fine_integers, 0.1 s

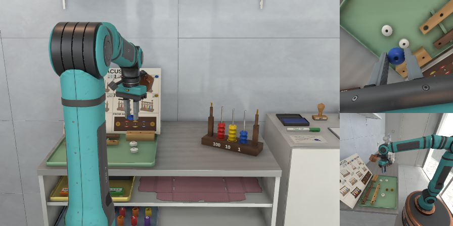R 604 109 143, 0 1 -100, 25 97 1, 28. Camera -659 -412 599, 91 27 -31, 28 -96 0
60413,10861,14311,-3890,-31135,-122,2833

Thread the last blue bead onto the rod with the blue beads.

62415,4129,15554,-3882,-31168,11,0
